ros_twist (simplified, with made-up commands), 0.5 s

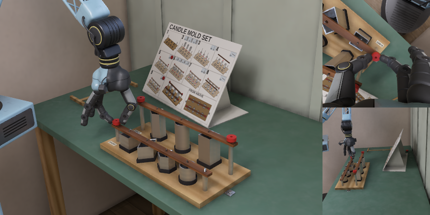R 373 -252 102, 1 0 -100, -29 96 -1, 19, tips 0 -23 175, 30 95 176, 0 19 177, -30 96 176. Base. Camera -624 -1020 719, 77 47 -43, 50 -87 -5

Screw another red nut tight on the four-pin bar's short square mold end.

twist: {linear: {x: -0.001, y: -0.001, z: 0.003}, angular: {x: 0.01, y: 0.00, z: 0.13}}
gripper: {position: 0.021}
thumb: {thumb_x: 0.000, thumb_y: -0.033, thumb_z: 0.012}
index: {index_x: 0.000, index_y: 0.000, index_z: 0.000}
middle: {middle_x: 0.000, middle_y: 0.046, middle_z: 0.018}
ring: {ring_x: 0.000, ring_y: 0.000, ring_z: 0.000}
cmd_vel: {linear: {x: 0.000, y: 0.000}, angular: {z: 0.000}}
